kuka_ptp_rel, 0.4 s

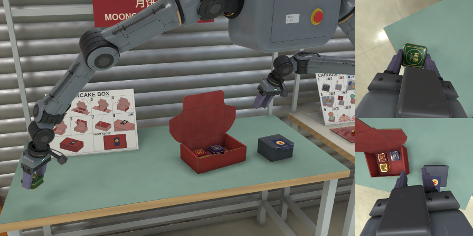R joints -33 32 -11 134 -35 -62 66, 278 -190 246, 39 16 -91, 7 -99 -15, 41. L joints 33 67 -91 42 -17 10 126, 325 773 116, 25 24 -94, 70 -72 0, 57. Torso joints 662. Base. Camera -854 798 775, 83 -42 -37, -46 -89 -1

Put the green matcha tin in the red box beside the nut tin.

R: PTP_REL {A1 -0.03, A2 0.02, A3 0.07, A4 0.01, A5 -0.06, A6 0.02, A7 0.04}
L: PTP_REL {A1 -1.40, A2 5.34, A3 1.46, A4 15.57, A5 1.03, A6 -9.08, A7 -0.33}
L: GRIP(47.4)
